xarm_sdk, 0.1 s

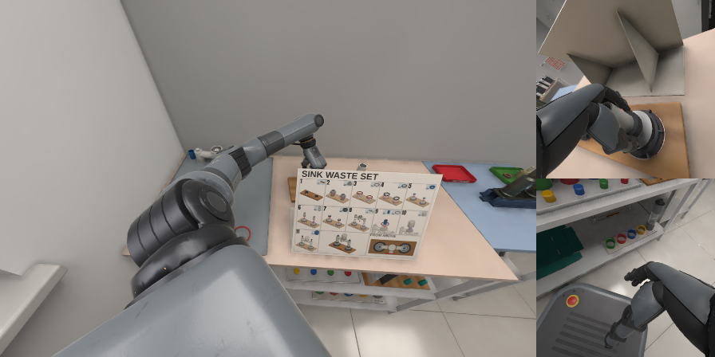R 191 -66 478, -37 37 -85, 90 -9 -43, 96, tips 17 -13 122, 29 106 123, 6 107 125, -18 107 121. L 571 401 908, 0 1 -100, -3 100 1, 48, tips 16 -13 124, 26 -77 125, 6 -78 125, -14 -42 56. Base. Head 54 46. Camera 99 65 1464, 41 56 -72, 81 -59 0
right.set_servo_cartesian([190.5, -65.5, 477.9, -153.2, -17.6, 75.7])
right.set_gripper_position(850)
right.move_thumb(16.9, -12.7, 121.9)
right.move_index(29.1, 106.0, 123.5)
right.move_middle(5.6, 107.1, 124.6)
right.move_ring(-18.0, 106.9, 121.1)
left.set_servo_cartesian([570.6, 400.8, 908.4, 179.6, 0.1, -178.3])
left.set_gripper_position(423)
left.move_thumb(16.3, -13.3, 123.7)
left.move_index(26.3, -77.4, 124.9)
left.move_middle(5.6, -77.7, 124.6)
left.move_ring(-13.5, -42.4, 56.3)
base.move(0.0, 0.0, 0.0)
head.move(54.0, 45.8)

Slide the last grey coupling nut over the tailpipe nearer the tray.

right.set_servo_cartesian([190.1, -65.6, 478.1, -153.2, -17.6, 75.7])
right.move_thumb(16.8, -12.7, 121.9)
right.move_index(29.1, 105.9, 123.5)
right.move_middle(5.6, 107.0, 124.6)
right.move_ring(-18.0, 106.8, 121.1)
left.set_servo_cartesian([570.4, 399.7, 909.8, 180.0, 0.4, -152.5])
left.set_gripper_position(534)
left.move_thumb(16.9, -8.9, 123.7)
left.move_index(27.2, -85.2, 124.8)
left.move_middle(5.6, -85.4, 124.5)
left.move_ring(-13.5, -40.2, 63.6)
head.move(53.9, 45.8)
